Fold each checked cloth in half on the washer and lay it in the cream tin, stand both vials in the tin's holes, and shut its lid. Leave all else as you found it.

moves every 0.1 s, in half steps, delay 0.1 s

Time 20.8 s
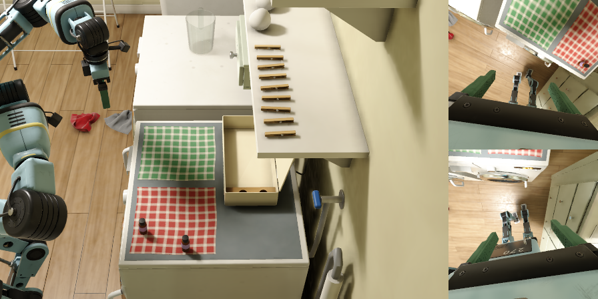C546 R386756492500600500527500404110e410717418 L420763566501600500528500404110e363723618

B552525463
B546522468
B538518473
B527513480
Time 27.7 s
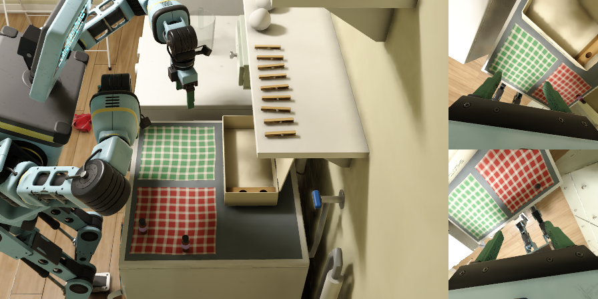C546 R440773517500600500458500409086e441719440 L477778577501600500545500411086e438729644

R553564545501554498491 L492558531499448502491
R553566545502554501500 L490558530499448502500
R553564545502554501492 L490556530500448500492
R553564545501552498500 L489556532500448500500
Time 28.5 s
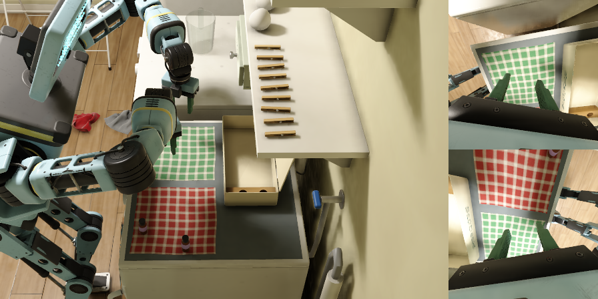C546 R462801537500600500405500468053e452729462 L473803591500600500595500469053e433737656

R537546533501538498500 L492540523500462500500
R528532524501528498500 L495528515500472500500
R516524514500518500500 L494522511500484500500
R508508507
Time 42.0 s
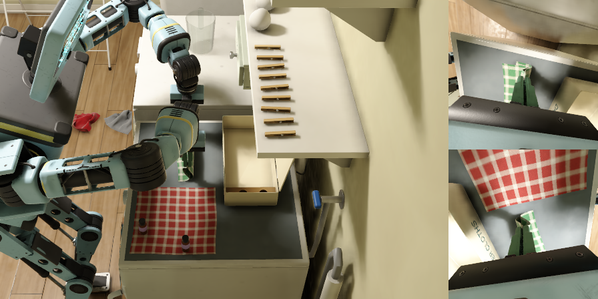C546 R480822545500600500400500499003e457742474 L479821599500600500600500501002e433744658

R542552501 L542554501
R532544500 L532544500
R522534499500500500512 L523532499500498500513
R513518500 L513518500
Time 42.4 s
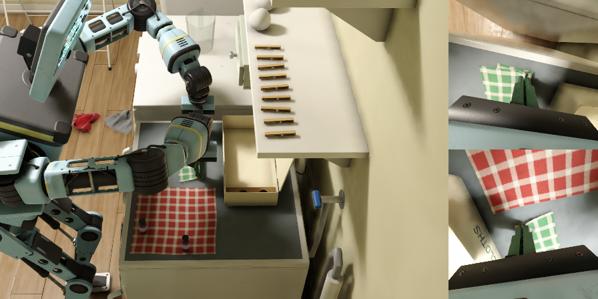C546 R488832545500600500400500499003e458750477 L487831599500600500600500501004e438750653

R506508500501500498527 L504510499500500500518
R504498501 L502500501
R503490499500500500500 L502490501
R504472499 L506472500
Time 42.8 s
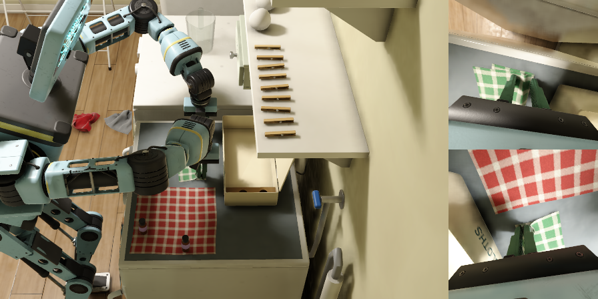C546 R489833545500600500400500499013e458752478 L488832599499600500600501501029e439751651

R508458501 L508456501
R508458501 L508458501
R506470500 L506470500
R503486499 L504486499
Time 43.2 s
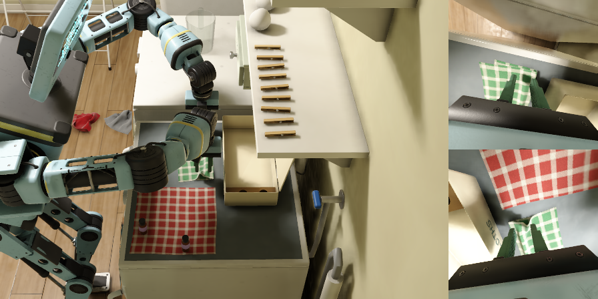C546 R491825545500600500400500499030e458749478 L490825599500600500600500501029e439748652

L503494499
hold
hold
hold
R506506500500498500504 L506508500501500498505
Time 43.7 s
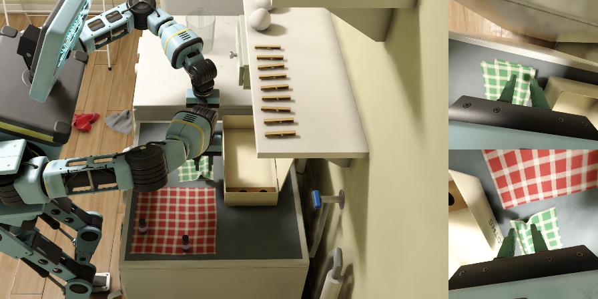C546 R491824545500600500400500499030e458748478 L490823599500600500600500501029e439747652

R513514500500498500514 L513516500501498498515
R522524499500498500500 L519524500
R526532498501496498503e501518515 L526530498498496499500
R523532499 L523532499
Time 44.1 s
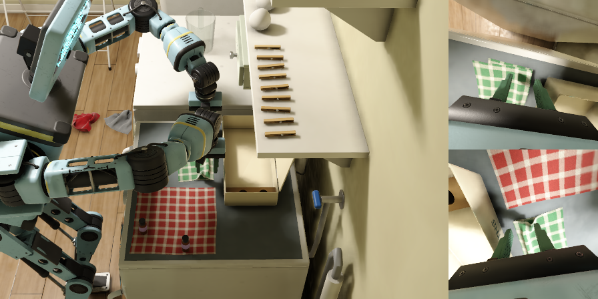C546 R494828545500600500400500497047e458750479 L494827599500600500600500503044e440749650

R515528499 L515528499
R506524500 L508524501501500498500
R504516499 L504518499501500498503
R501514498
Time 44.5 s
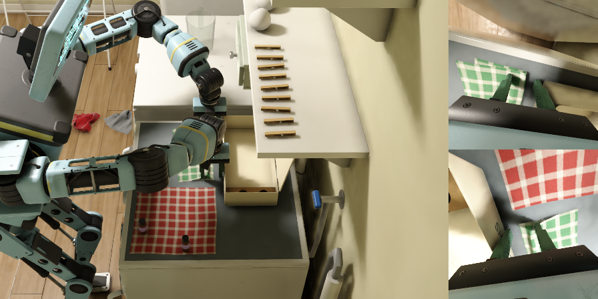C546 R497833545501600500400501496047e458754481 L497833599501600500600499504044e442753648

R503508499500500500492 L500504500500500500492
R504502499 L504504499
R509502499498500499485 L508504501500500500488
R513504500 L511504499
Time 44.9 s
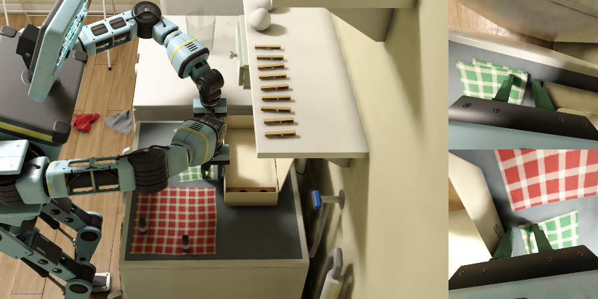C546 R498834545500600500400500496032e458755482 L497833599501600500600499504033e442753647

R511504499501500498492 L513502500500500500492
R511502499 L512504502
R513502500500500500492 L510504501501500498492
R512504502 L510502501
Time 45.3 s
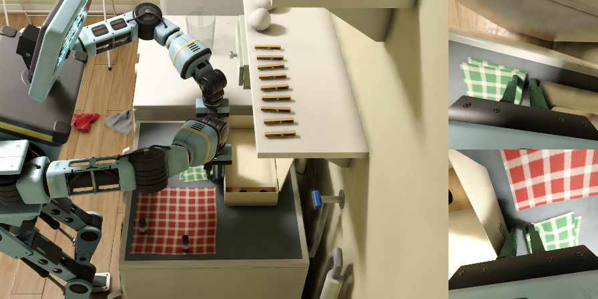C546 R500834544501600500400501496017e458756483 L499833599500600500600500504017e443754646

R510502501 L512504502
hold
R504504499
hold
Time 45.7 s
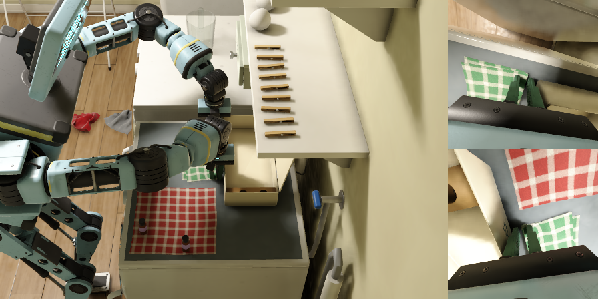C546 R501834545500600500400500496016e458756484 L500833599501600500600499504016e444754645

hold
R503506499 L502506501499500502500
R501508498500500500496 L500508500499500502496
R500508500
R498508499500500500485 L497508501500500500487
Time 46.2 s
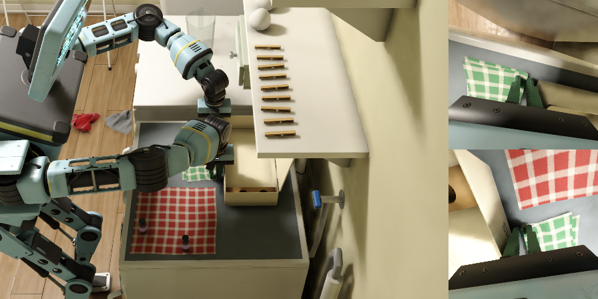C546 R501835545500600500400500496012e458756484 L500833599500600500600500504012e444754645

R498508499 L496508501
R496510499 L495508503
L493508502
hold
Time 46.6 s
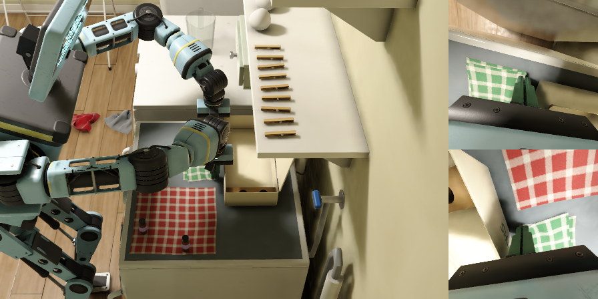C546 R500834545501600500400501496002e458756483 L499833599500600500600500504002e444754645

hold
hold
R494498500 L495498503500500500500
R492484499498500499500 L491484501e493482508
R489462501499500496500 L489460501499500496500
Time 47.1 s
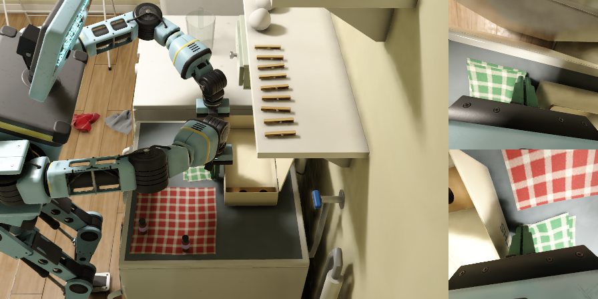C546 R500834544501600500400501496002e458756483 L499833599501600500600499504002e443754646

R487440500501500492500 L487440500501500492500
R485424499501500490500 L487426500501500490500
R487416500500500487500 L489418501500500487500
R494408500499500483500 L494408500501500484500
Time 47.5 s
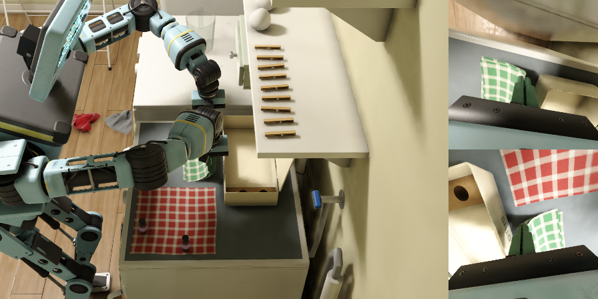C546 R497823545506600500400506496002e458747479 L496822599506600500600494504002e440747650

R496408501500500481500e485428482 L496408501502498482500e472454520
R496428499501500485500 L497428501501500485500e477462513
R498452499501500490500 L500452500499500489500
R500480500 L500480500
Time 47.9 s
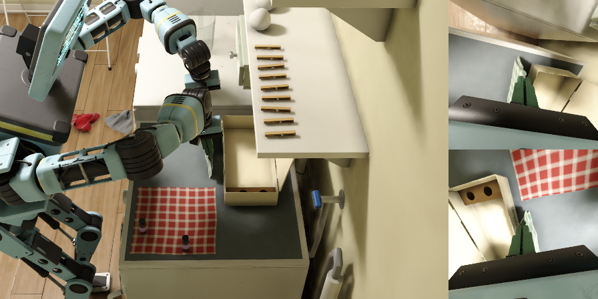C546 R496804544519598501402519496002e455733475 L495803599519598501598481504002e434738655

L502492501501500498500
hold
hold
hold
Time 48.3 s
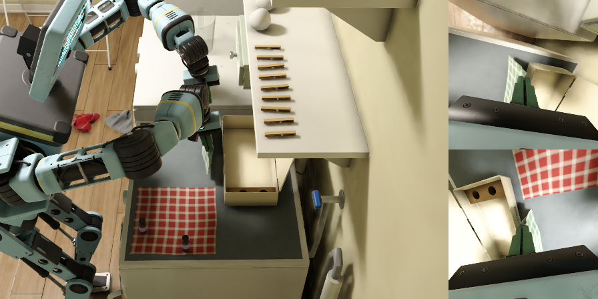C546 R496801544520598501402520496002e454731474 L495800599521598501598479504002e433737655

hold
hold
hold
hold
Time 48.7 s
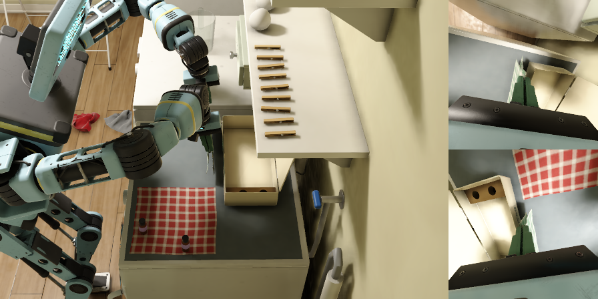C546 R496801544520598501402521496002e454731474 L495800599521598501598479504002e433737655

hold
hold
hold
R501484496500500494500 L499486496499500496500
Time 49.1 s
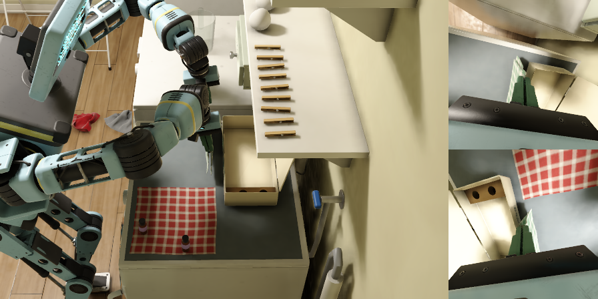C546 R496801544520598501402520496002e454731474 L495800599521598501598479504002e433737655

R503466492499500489500 L503466491501500490500
R507442485499502483500 L509440484501502484500
R518428478501502477500 L518428478501504477500
R544436475501502477500 L544438477499502477500
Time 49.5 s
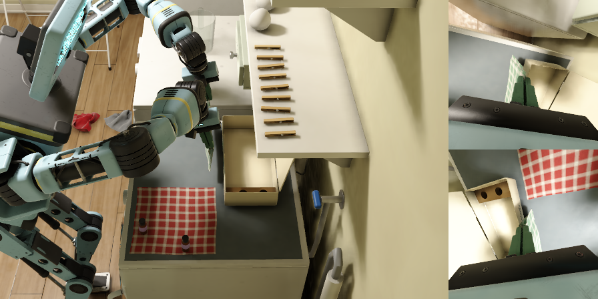C546 R497794543528596501404528497002e453726472 L496793597528596501596472503002e432734655

R570458475501502479500e492484493 L571460475499502477500e521484469
R593486480500502481500 L595486481501502479500e530494459
R605502489501502479500 L605502489500502481500
R603516494500502481500 L603516494500500481500
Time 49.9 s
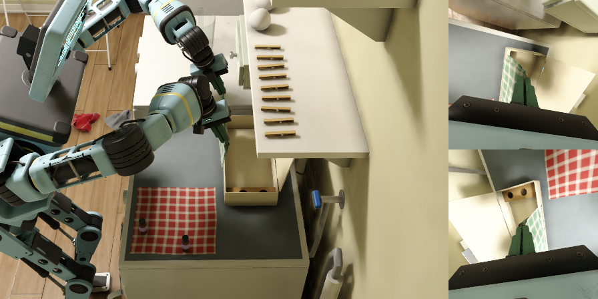C546 R510785538542591501409542498002e451723470 L510784592543590501590457502002e435730649

R595526498499500483500 L595526498499500483500
R587538499501500485500 L584538501501500485500
R580544501500500487500 L578544501500500487500
R573546501 L573546501501500492500
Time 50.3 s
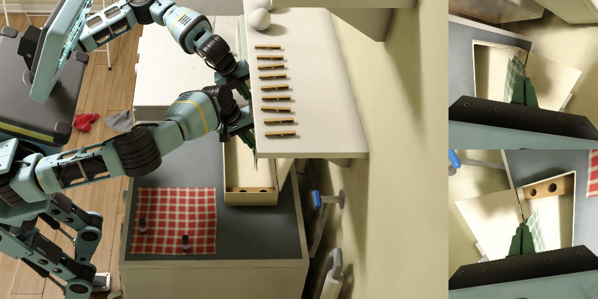C546 R531790537553585501415553499002e455732476 L530789591553585501585447501002e443736641

R567544501500500494500 L566544503500500494500
R552542502 L552542502
R533542502500500500500 L534540501500500500500
R499542502500500506500 L500540500500500506500e506514489
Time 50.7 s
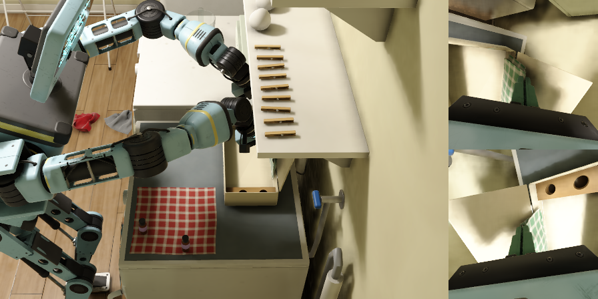C546 R546799537556583501417556499002e457744486 L545798592556583501583444501002e449744633

R470542501501500511500 L470542501501500511500e497506508
R449544500500498519500 L449544500500500519500e496506513
R439550499500498525500 L439550501499500527500e496510513
R439552501500500532500 L439554501500500532500
